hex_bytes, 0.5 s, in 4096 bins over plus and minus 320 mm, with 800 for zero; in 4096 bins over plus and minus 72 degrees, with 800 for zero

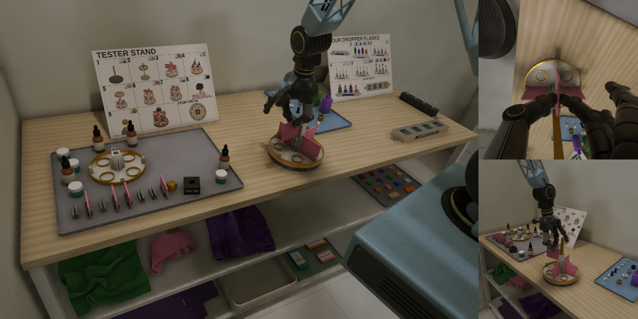R 231 519 933, 6 98 18, -66 -10 74, 0, tips 0 -13 176, 30 94 176, 0 9 178, -30 98 176. Camera 684, 6 60 80, 99 -10 0

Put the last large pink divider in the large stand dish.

81F7EA8D48097E87F4FFF800800800800800800800800800800800800
